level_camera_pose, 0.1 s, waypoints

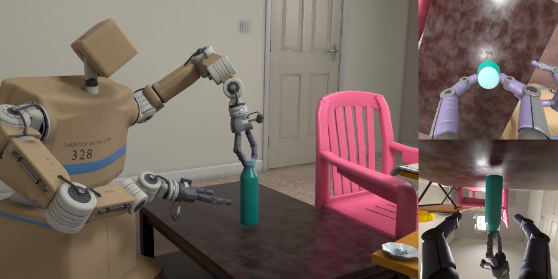R 26 407 1303, 86 26 44, -46 0 89, 99, tips 0 -58 146, 0 57 147. L 127 311 1383, 21 96 -16, -59 0 -81, 32, tips 0 25 146, 0 -24 146. Camera 919, 0 17 98, 100 0 0
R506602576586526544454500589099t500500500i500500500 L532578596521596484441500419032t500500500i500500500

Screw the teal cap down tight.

R499601572586526544454500589100i500501500 L544578607522597488451500413017t500474489i500536482
